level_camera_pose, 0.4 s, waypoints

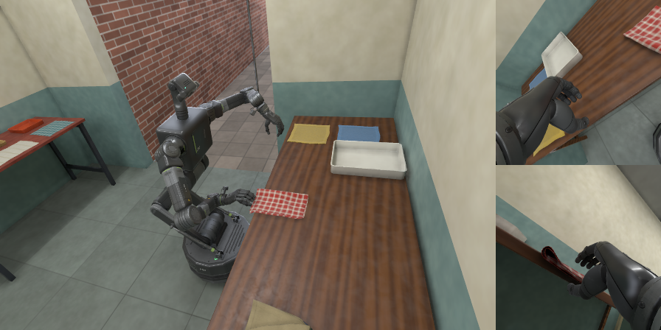R -114 983 1044, 87 39 -29, 37 -92 -12, 48, tips 15 15 124, 21 78 126, 3 78 126, -13 79 122, -28 81 109. L 45 783 1384, -6 100 6, -91 -8 40, 43, tips 15 -18 124, 21 -76 126, 4 -76 126, -13 -76 122, -28 -78 109. Base. Camera 986, -8 58 81, 99 13 0
R472746511587539471537408488048t500500500i500500500m500500500r500500500l500500500 L511696596494600506409492540043t500500500i500500500m500500500r500500500l500500500 B500500500

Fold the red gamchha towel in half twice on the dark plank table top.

R480745508589535471533406489048r500499500 L511696596494600506409492540044i500501500m500501500l500501500
